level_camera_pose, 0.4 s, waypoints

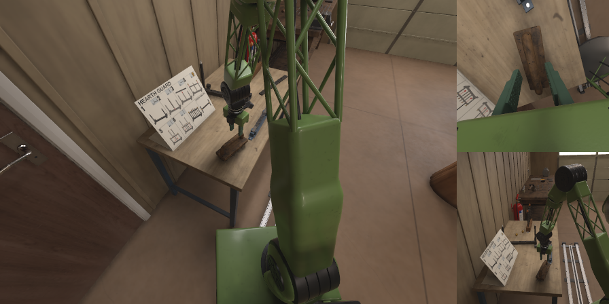R 38 611 612, 5 100 6, 75 0 -66, 44. Base. Camera 1487, 0 78 62, 100 0 0
R510653403505600506575500434044 B500500500

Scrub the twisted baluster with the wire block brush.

R504656399513599504572493431044
